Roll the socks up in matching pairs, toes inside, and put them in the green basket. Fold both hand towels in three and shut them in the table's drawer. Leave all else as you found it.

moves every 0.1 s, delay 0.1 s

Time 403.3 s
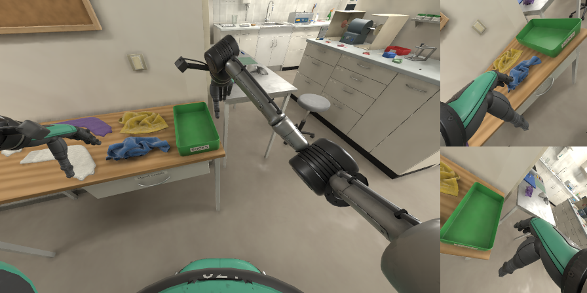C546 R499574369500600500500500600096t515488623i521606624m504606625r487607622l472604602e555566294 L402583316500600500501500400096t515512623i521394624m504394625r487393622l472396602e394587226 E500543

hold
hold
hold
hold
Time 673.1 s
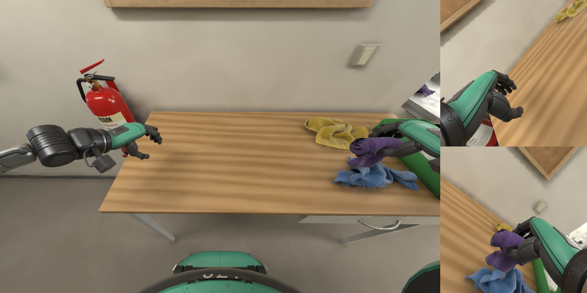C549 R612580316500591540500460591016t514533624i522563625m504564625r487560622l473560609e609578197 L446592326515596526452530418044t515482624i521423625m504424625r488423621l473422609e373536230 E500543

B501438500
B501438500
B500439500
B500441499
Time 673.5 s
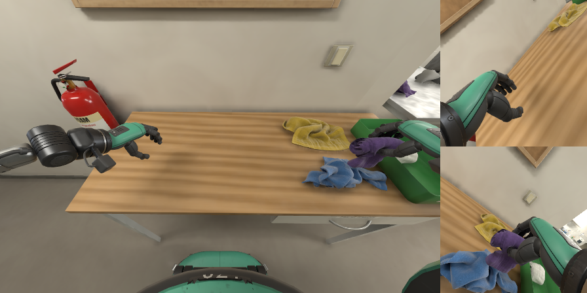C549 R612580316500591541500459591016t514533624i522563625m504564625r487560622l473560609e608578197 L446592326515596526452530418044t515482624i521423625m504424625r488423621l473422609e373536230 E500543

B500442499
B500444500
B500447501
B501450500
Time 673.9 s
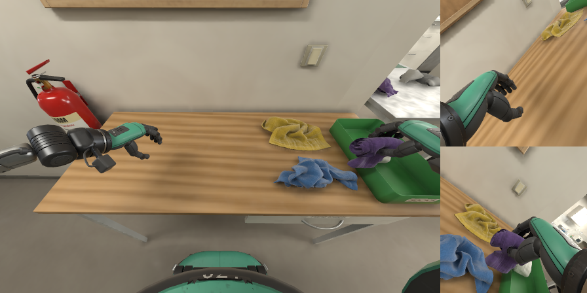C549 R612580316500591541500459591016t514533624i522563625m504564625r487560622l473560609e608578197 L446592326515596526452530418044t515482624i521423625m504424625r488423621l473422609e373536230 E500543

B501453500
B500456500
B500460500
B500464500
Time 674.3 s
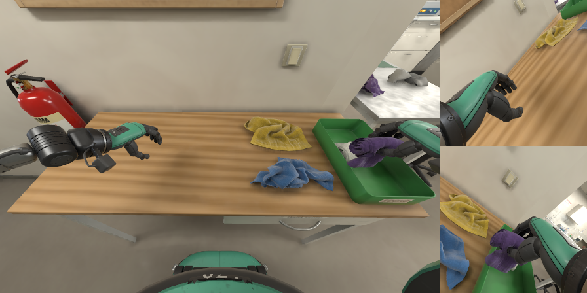C549 R612580316500591540500460591016t514533624i522563625m504564625r487560622l473560609e608578197 L446592326515596526452529418044t515482624i521423625m504424625r488423621l473422609e373536230 E500543

B500468500
B500472500
B501476500
B501481500
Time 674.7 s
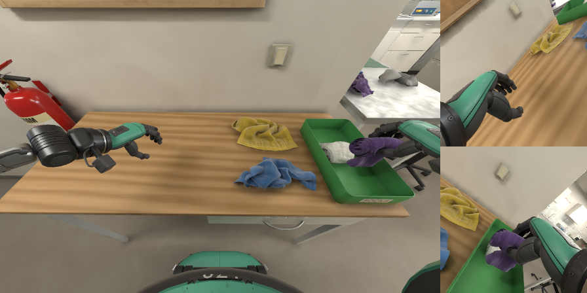C549 R612580316500591541500459591016t514533624i522563625m504564625r487560622l473560609e608578197 L445592326515596526452530418044t515482624i521423625m504424625r488423621l473422609e373536230 E500543

B500486500
B500491500
B500495500
hold
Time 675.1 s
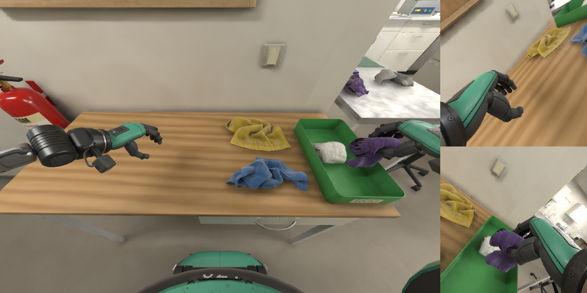C549 R612580316500591541500459591016t514533624i522563625m504564625r487560622l473560609e608578197 L445592326515596526452529418044t515482624i521423625m504424625r488423621l473422609e372536230 E500543

hold
hold
hold
hold
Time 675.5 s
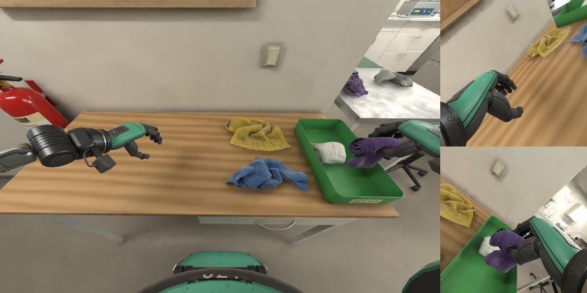C549 R612580316500591541500459591016t514533624i522563625m504564625r487560622l473560609e609578197 L446592326515596526452530418044t515482624i521423625m504424625r488423621l473422609e373536230 E500543

hold
hold
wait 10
R500500500
R500504503
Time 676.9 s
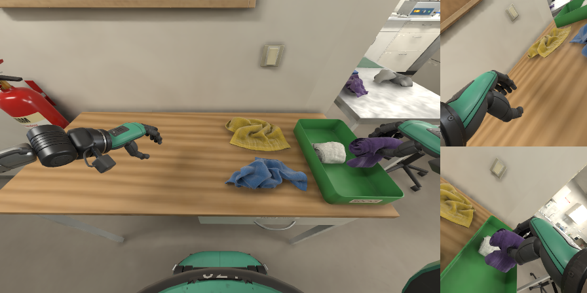C549 R612580316500591541500459591016t514533624i522563625m504564625r487560622l473560609e608578197 L446592326515596526452530418044t515482624i521423625m504424625r488423621l473422609e373536230 E500543

R501509506499500500500
R502514509
R502518511499500500500
R501520510499500500500
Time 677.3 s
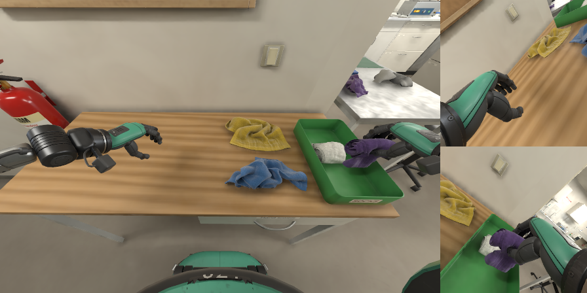C549 R612585319500592539500461592016t514533624i522563625m504564625r487560622l473560609e609578198 L446592326515596526452530418044t515482624i521423625m504424625r488423621l473422609e373536230 E500543

R501520508498500500500
R500521506
R500522505498501500500
R500522503
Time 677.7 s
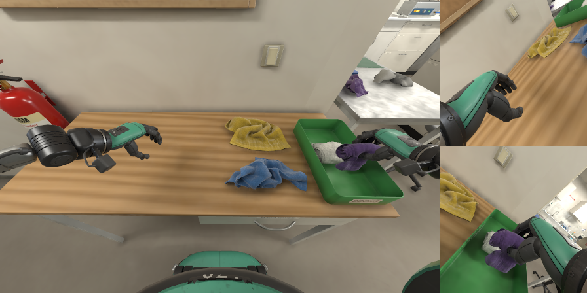C549 R613594322500593537500463593016t514533624i522563625m504564625r487560622l473560609e610579201 L446592326515596526452530418044t515482624i521423625m504424625r488423621l473422609e373536230 E500543

R500522502498500500500
R500520500497500500500
R500518496496500500500
R500515489496500500500
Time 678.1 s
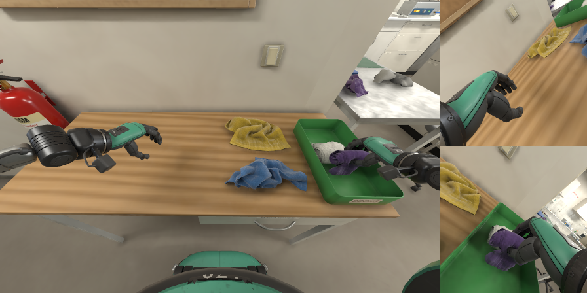C549 R613603323500594534500466594016t514533624i522563625m504564625r487560622l473560609e609580201 L446592326515596526452530418044t515482624i521423625m504424625r488423621l473422609e373536230 E500543

R500514483495500500500
R500512483494500500500
R500511486493500500500
R500509490494500500500
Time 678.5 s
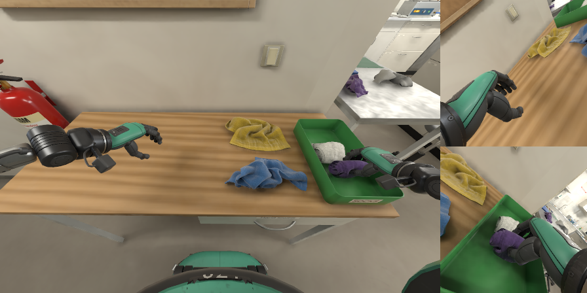C549 R613609316500597526500474597016t514533624i522563625m504564625r487560622l473560609e608579198 L446592326515596526452530418044t515482624i521423625m504424625r488423621l473422609e373536230 E500543

R500507494496500500500i499495499
R500503497498500500500
hold
hold
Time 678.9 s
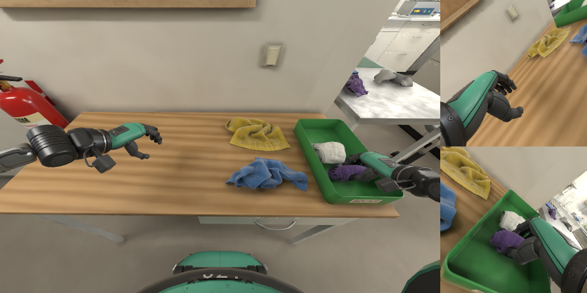C549 R613612313500598521500479598016t514533624i521563625m504564625r487560622l473560609e608578196 L446592326515596526452530418044t515482624i521423625m504424625r488423621l473422609e373536230 E500543

R500500500
Rm500497500
hold
Rm500497499
Rt502510498i500494499r500498500l500499500
hold
Rt502510497m500497499
Rt502511497i500493498m500496499r501498499l500499500
hold
hold
Rr500498500
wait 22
R501501502499500500500
R501502505
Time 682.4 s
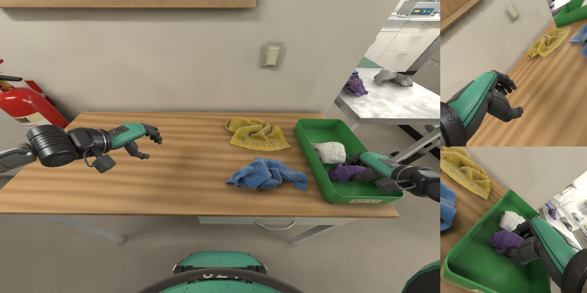C549 R613612314500598521500479598015t514533624i522562625m504562625r487558622l472559609e608578196 L446592326515596526452530418044t515482624i521423625m504424625r488423621l473422609e373536230 E500543

R501504509499500500500
R500505511498501500500
R500506511
R500506510498500500500
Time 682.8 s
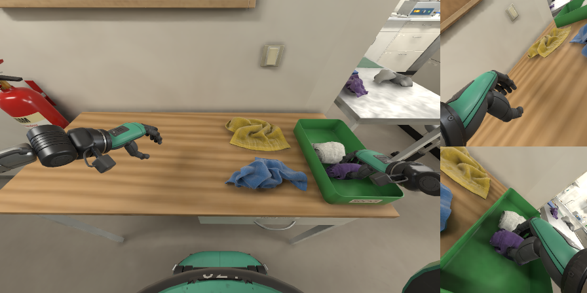C549 R613614317500598519500481598015t514533624i522562625m504562625r487558622l472559609e610578200 L446592326515596526452530418044t515482624i521423625m504424625r488423621l473422609e373536230 E500543

R500505508
R500503505
R500502502
hold
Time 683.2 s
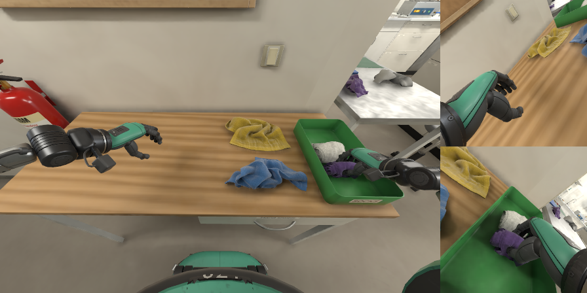C549 R613616320500599517500483599015t515533624i522562625m504562625r487558622l472559609e612578204 L446592326515596526452530418044t515482624i521423625m504424625r488423621l473422609e373536230 E500543

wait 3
Rt501510497i499494498r500499499
Rt501505498i499497499m500499499r500502499l500503500
R500500500501500500500t501498500i499502500m500503500r500507500l500508500
Rt501497500i500502500
R500500499501500499500t501494500i500505500m500505500r500508500l500508500
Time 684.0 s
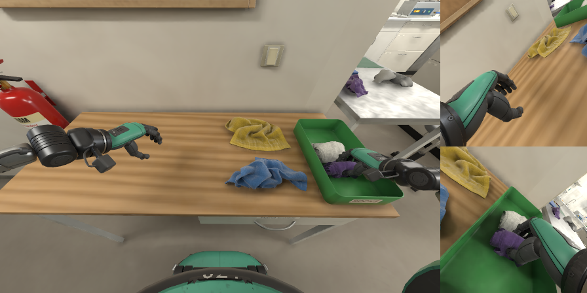C549 R613616320500598518500482598020t515530624i521564625m504564625r487563622l472564609e612578204 L446592326515596526452530418044t515482624i521423625m504424625r488423621l473422609e373536230 E500543

R500499499t500496500i500503500m500503500r500503500l500504500
R500499499501500500500t500494500i500506500m500505500r500505500l500505500
Ri500502500m500502500r500503500l500503500
R500500499501500500500t500494500i500503500m500503500r500505500l500504500
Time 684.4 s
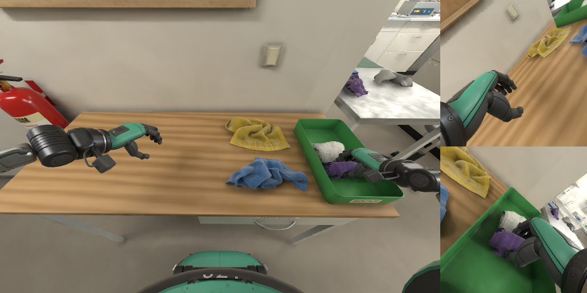C549 R613615320500598519500481598032t515523624i521570625m504570625r487569622l472571609e611579203 L446592326515596526452530418044t515482624i521423625m504424625r488423621l473422609e373536230 E500543

R500500499501500500500t500498500i500502500m500502500l500503500
R500499498t500498500i500504500m500504500r500504500l500504500
Rl500503500
R500499499t500498500i500503500m500504500r500503500l500504500
